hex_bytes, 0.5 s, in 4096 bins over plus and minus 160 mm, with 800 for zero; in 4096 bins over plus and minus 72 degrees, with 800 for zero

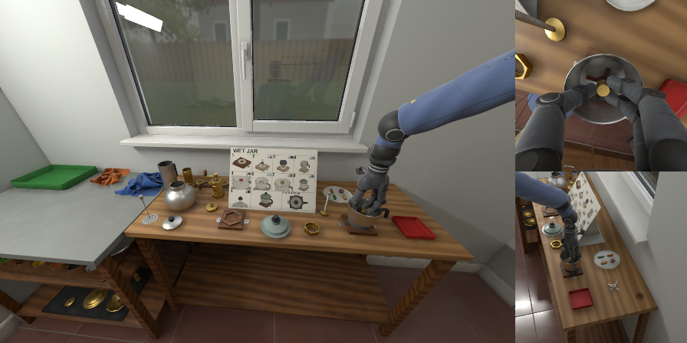R 431 482 538, 1 100 -1, 98 -1 19, 15, tips 0 -19 176, 15 18 177, -15 19 177. Base. Camera 577, 0 49 87, 100 0 0

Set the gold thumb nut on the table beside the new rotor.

7F47FC7EB80980364DFFC800800800800800800800800800800800800
